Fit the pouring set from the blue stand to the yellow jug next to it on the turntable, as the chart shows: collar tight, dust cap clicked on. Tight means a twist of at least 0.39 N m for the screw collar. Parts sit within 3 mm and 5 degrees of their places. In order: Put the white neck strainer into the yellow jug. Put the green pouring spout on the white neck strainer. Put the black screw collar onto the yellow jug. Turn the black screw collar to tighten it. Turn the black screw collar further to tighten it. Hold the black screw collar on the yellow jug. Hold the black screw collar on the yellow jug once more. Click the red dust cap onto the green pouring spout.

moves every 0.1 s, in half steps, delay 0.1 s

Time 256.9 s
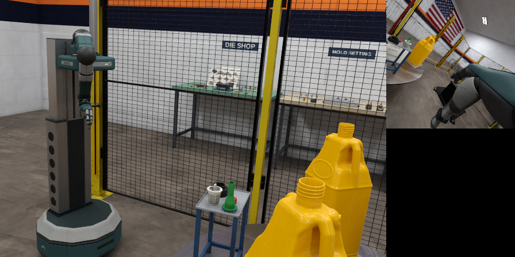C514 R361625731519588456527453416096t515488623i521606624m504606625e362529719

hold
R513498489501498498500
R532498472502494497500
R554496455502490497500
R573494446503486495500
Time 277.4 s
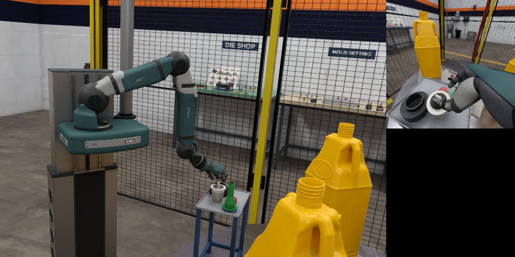C514 R537651623520579558595500467020t515523624i515572625m506544574e486524594

R508528520501496498500t500503500i500496500
R506524516t500503500i500496500
R504518512500498500500t500504500i500496500
R502512511500498500500i500496500
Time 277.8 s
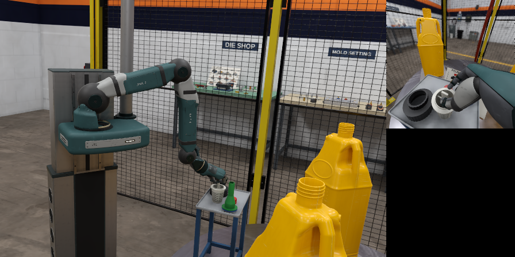C514 R539657627519579559595500470015t516526624i516568625m506544574e488531597

R501506506t500504500i500496500
Rt500504500i500496500
Ri500495500
Rt499504500i500495500
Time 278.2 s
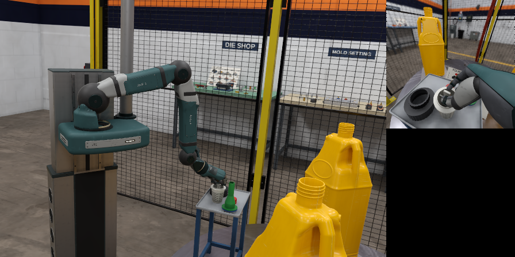C514 R539659628519579559595500470008t516531624i516563625m506544574e488532598

Rt499504500i500495500
R500500500t499504500i500495500
Rt500504500i500495500
Rt500504500i500495500
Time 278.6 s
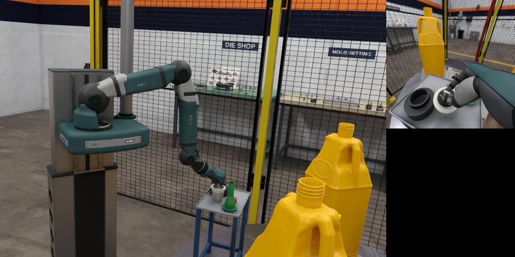C514 R539659628519579559595500470000t515535624i516557626m506544574e488532598

Rt500504500i501494500
Rt500502499i500497499
Rt501506498i502493497m500500498
Rt501511496i502489495m500500497
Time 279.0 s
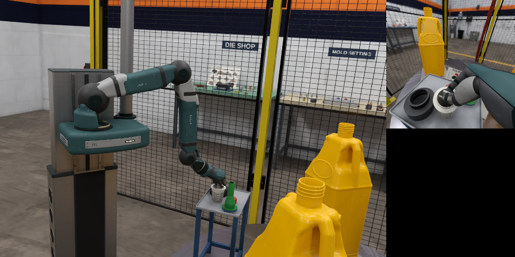C514 R539659628519579559595500470000t515536625i516554626m506544574e488532598

Rt502513495i502488495m500500497
Ri502488495m500500497
R498496499m500500497
R498476496t502512496m500500497
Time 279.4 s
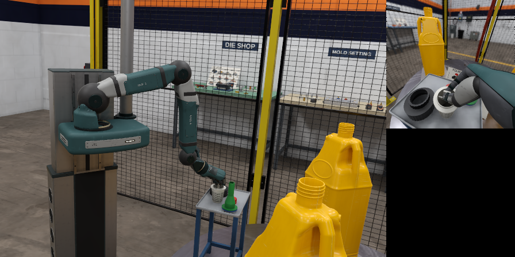C514 R539659628519579559595500470000t515538624i517554625m506544571e488532598

R497452490m500500497
R491430474500504500500
R486416454500508500500m500500497
R482406436500512500500
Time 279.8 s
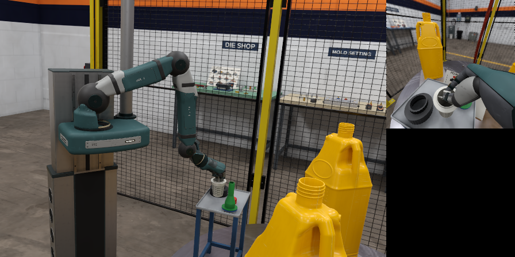C514 R538647624520579558595499468000t515538624i517554625m506544567e486524595

R480402425500514500500m500500497
R485402418500516500500
R491404413500518500500
R499408408499520502500m500501498
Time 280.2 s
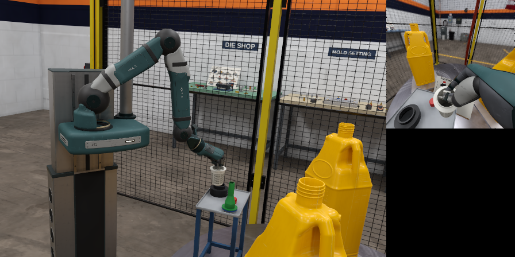C514 R535627608527578556591499458000t515538624i517554625m506544564e477504585

R507410407499522502500
R517414404500522500500
R527418404500522500500
R536422401500522500500
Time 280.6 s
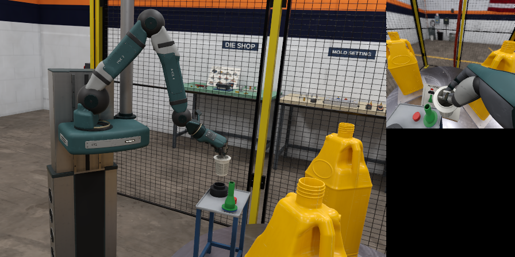C514 R537608588535578551583500444000t515538624i517554625m506545563e462489573

R542424400500522500500
R546426398500522500500
R550428398500520500500t503512496
R552430399499520502500
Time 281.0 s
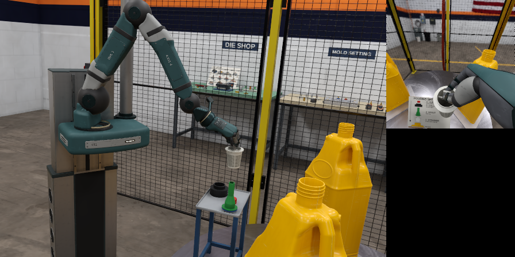C514 R547592568543578545573500432000t515538624i517554625m506545563e451482566

R550430398500518500500
R550430398498518499500
R548428397498518499500
R548430397500516500500
